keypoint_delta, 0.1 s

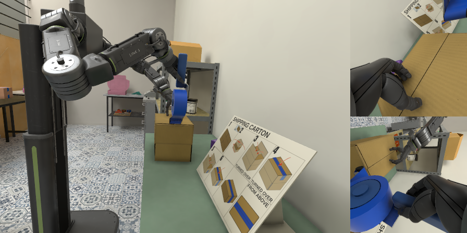R 27 6 774, 70 71 5, -6 -1 100, 16, tips 14 23 104, 17 53 105, 4 52 103, -10 45 100, -22 38 87. L -1 199 1046, -3 100 -8, -94 0 33, 47, tips 13 -10 105, 17 -69 106, 4 -71 104, -11 -71 102, -23 -73 92. Base. Camera 1165, 1 20 98, 100 -6 0

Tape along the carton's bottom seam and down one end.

R503560469496501541498494511t499527489i500487495m500492497r500498499l506495496 L500509502494499502503500500t500502500i500500500m499501501r500500500l500500500 B500500500
